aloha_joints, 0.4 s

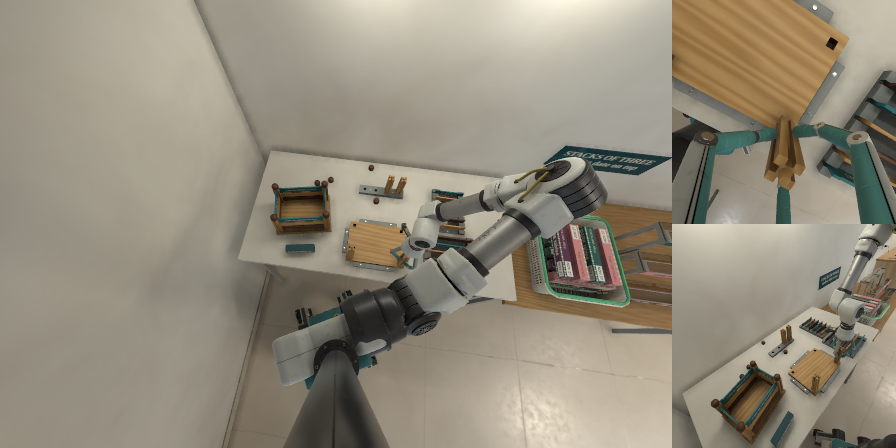R joints -21 124 -31 135 -106 31 -10, 196 -383 93, -1 0 -100, -48 -88 1, 23, tips 0 -16 197, 17 9 198, -17 9 199. Torso joints 452. Base. Camera 31 -30 1133, 36 -13 -92, -34 -94 0
[-0.367, 2.156, -0.537, 2.360, -1.849, 0.538, -0.176, 0.13, 0.000, -0.016, 0.197, 0.017, 0.009, 0.198, -0.017, 0.009, 0.199, 0.452, 0.000, 0.000, 0.000]

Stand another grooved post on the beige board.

[-0.377, 2.133, -0.528, 2.353, -1.870, 0.554, -0.164, 0.05, 0.000, -0.013, 0.196, 0.007, 0.006, 0.195, -0.006, 0.006, 0.195, 0.452, 0.000, 0.000, 0.000]
